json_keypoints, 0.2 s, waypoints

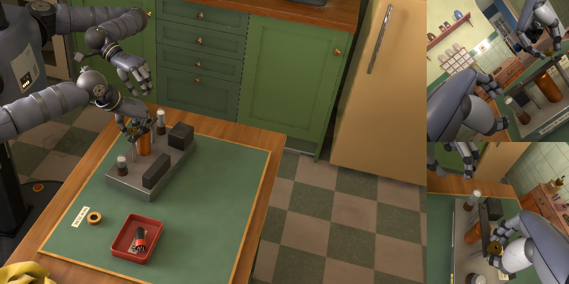R 519 -167 179, -1 1 -100, 75 66 0, 19, tips 15 28 125, 24 61 126, 6 62 125, -10 43 56, -22 42 51. L 489 6 183, 49 -23 -84, -76 36 -54, 38, tips 14 -20 124, 23 -73 126, 6 -73 125, -10 -41 66, -21 -39 60. Camera 881 -1162 1073, -10 74 -66, 98 19 7
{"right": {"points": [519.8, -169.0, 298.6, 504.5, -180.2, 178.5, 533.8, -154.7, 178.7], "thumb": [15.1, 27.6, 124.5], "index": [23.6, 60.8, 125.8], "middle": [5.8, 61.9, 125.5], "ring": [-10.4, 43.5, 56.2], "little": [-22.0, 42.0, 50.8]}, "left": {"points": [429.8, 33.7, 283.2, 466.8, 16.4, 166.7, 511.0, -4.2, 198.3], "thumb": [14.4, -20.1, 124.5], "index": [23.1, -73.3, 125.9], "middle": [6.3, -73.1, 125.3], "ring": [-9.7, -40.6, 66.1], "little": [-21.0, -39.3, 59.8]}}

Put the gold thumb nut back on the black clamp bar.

{"right": {"points": [520.3, -168.7, 289.0, 510.8, -174.4, 168.9, 528.9, -158.6, 169.1], "thumb": [17.1, 46.3, 119.5], "index": [22.0, 51.8, 122.8], "middle": [5.6, 52.9, 121.7], "ring": [-10.6, 43.7, 56.1], "little": [-21.2, 41.2, 51.2]}, "left": {"points": [430.4, 33.1, 283.5, 467.1, 16.1, 166.9, 511.1, -4.5, 197.9], "thumb": [14.5, -20.1, 124.5], "index": [23.4, -73.7, 125.9], "middle": [6.2, -73.5, 125.2], "ring": [-9.7, -40.7, 65.4], "little": [-21.7, -39.4, 59.3]}}
